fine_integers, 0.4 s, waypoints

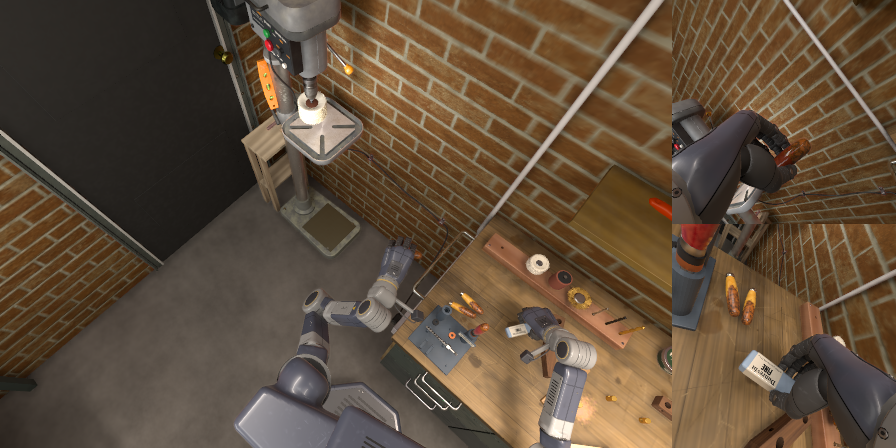R 630 -195 88, 12 -17 -98, 57 82 -7, 24, tips 16 26 124, 21 66 125, 4 65 126, -12 64 122, -27 62 109. L 536 213 259, 69 16 -71, -69 -16 -70, 17, tips 14 -30 124, 20 -61 126, 4 -61 126, -14 -60 121, -28 -56 109. Base. Camera 95 106 1295, 33 28 -90, 63 -78 -1
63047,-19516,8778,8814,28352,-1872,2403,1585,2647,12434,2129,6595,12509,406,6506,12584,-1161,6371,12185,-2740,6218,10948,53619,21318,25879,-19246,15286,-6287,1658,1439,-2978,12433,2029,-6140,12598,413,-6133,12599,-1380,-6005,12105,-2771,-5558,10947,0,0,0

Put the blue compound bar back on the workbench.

64105,-19810,3173,8798,28277,-1865,899,1650,6027,11138,2063,4894,11945,443,5411,12171,-1145,5910,12046,-2728,6290,10951,53588,21314,25885,-19245,15288,-6283,195,1574,-6279,11038,2000,-4276,11911,462,-5123,12176,-1331,-5566,11935,-2772,-5554,10948,1,-3,0
